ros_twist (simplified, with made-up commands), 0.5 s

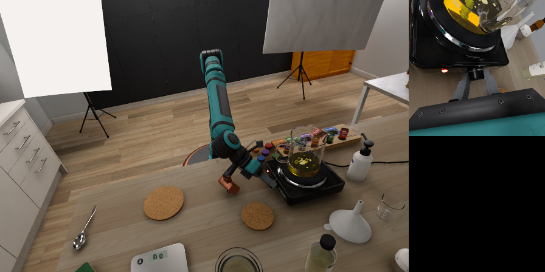R 681 0 949, 51 56 -65, 81 -5 59, 31. Base. Camera 1166 -327 1603, -79 17 -59, 28 95 -12

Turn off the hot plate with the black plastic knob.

twist: {linear: {x: 0.000, y: 0.000, z: 0.000}, angular: {x: 0.00, y: 0.00, z: 0.00}}
gripper: {position: 0.000}
cmd_vel: {linear: {x: 0.000, y: 0.000}, angular: {z: 0.000}}
